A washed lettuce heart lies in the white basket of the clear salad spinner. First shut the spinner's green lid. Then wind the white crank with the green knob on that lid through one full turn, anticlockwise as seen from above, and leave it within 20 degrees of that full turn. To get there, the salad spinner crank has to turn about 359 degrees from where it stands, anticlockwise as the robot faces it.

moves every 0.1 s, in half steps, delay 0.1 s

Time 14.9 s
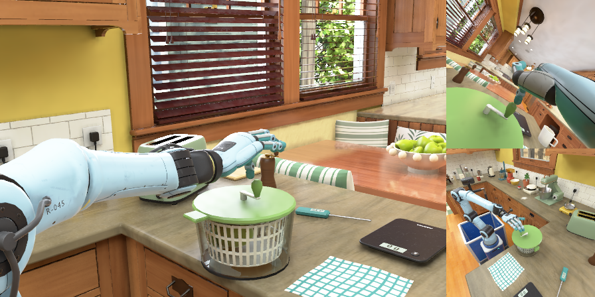C513 R518565497551566555546425548000t563605587i524546636m505625649r485625645l466623622e442536347

hold
hold
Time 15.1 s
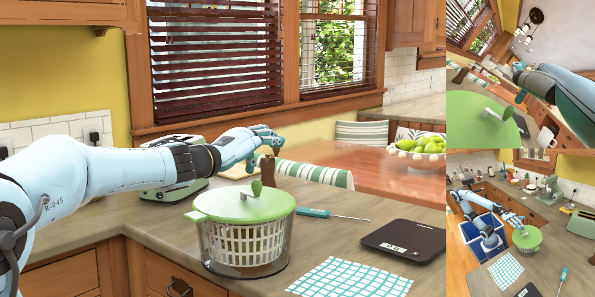C513 R518564497551566555546425548000t563605587i524547635m505625649r485625645l466623622e442535347

hold
hold
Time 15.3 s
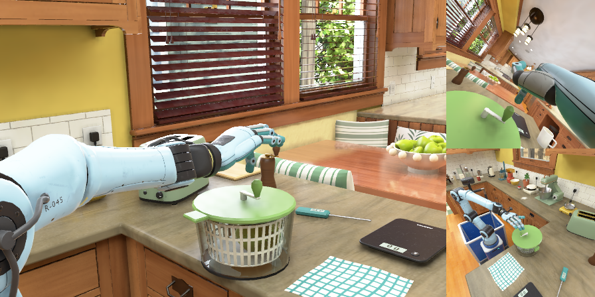C513 R518564497551566555546425548000t563605587i524547635m505625649r485625645l466623622e442535347

Rt499499500
hold
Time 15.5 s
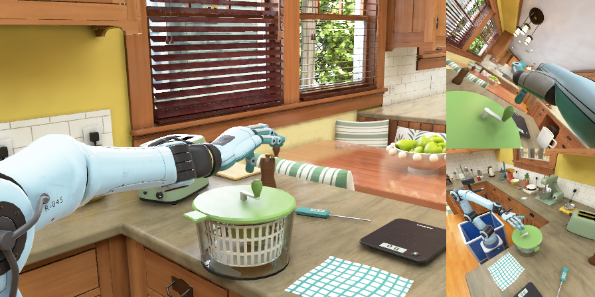C513 R518564497551566555545425548000t563605587i524547635m505625649r485625645l466623622e442535347

Rt499499499
Rt499500499
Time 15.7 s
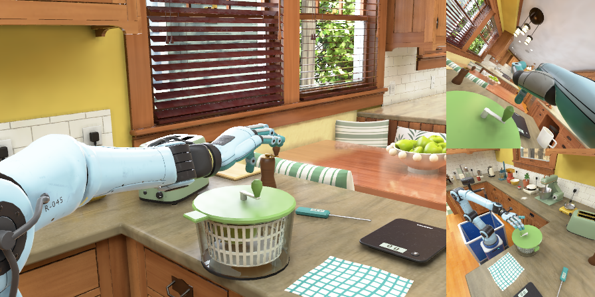C513 R518564497551566555545425548000t562604587i524547635m505625649r485625645l466623622e442535347

Rt499500499
hold
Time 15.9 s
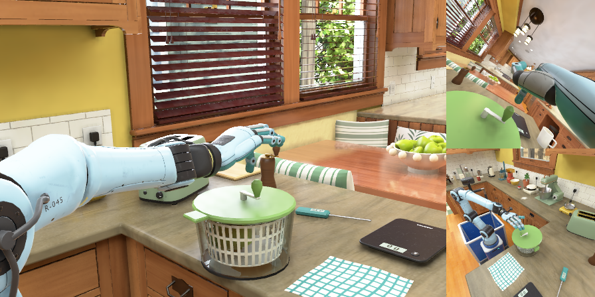C513 R518564497551566555545425548000t561605586i524547635m505625649r485625645l466623622e442535347

Rt501500501
Rt502500501
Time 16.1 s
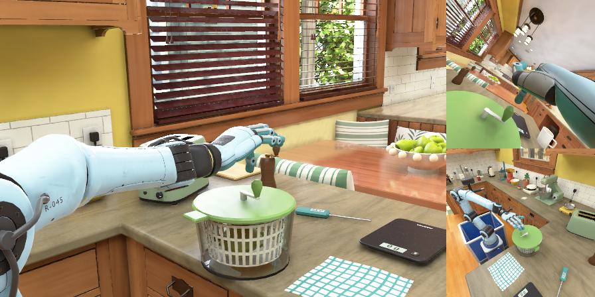C513 R518564497551566555545425548000t560604586i524547635m505625649r485625645l466623622e442535347

hold
hold
